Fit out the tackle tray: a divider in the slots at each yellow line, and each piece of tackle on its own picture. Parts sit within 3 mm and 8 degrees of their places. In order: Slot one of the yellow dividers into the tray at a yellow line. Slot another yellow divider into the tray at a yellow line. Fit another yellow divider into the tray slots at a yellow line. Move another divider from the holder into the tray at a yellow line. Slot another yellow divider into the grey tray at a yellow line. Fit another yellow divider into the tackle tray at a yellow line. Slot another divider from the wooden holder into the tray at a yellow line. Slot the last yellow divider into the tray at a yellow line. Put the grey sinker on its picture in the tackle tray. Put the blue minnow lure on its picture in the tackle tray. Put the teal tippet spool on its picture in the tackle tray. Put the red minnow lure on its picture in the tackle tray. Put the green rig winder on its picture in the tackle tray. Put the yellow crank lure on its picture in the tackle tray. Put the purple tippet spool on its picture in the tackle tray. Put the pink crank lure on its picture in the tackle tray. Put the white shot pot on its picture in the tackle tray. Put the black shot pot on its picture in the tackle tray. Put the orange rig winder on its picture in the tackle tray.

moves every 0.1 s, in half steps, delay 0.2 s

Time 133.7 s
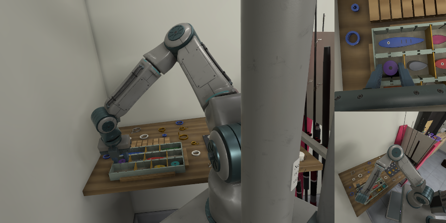C521 R442617430499593536600500502034e514512423

R533454518
R561464538496500501500
R583476554494500500503
R597488565494500500500
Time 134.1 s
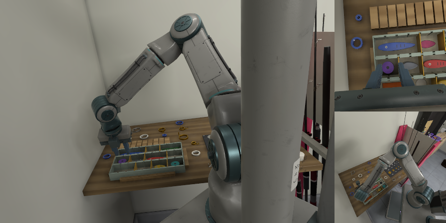C521 R446607432499593536600500503034e524505420

R600496568494500500500
R601500573494500500500
R603502573494500499500
R601502573494500499500
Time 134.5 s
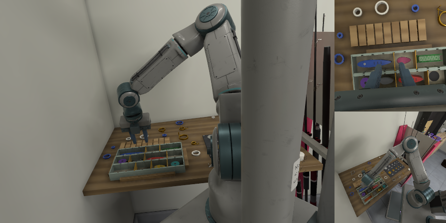C521 R467605446499595531600500503037e545504418

R601500573494500499500
R601500573494500500500
R600500570492502500500
R602502571492502498500
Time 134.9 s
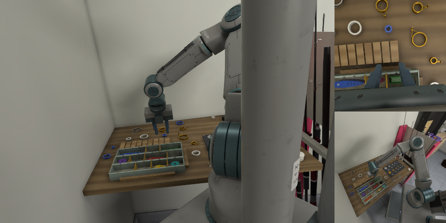C521 R485605460499596527600500503037e558506416

R602502571494500499500
R605500567494500499500
R605500565494500500500
R606500561494500500500
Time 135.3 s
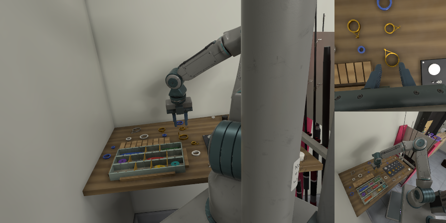C521 R507605475500598522600500502037e572512415

R607502560494500500500
R610500554494500499500
R613500551494500499500
R615500545494500499500
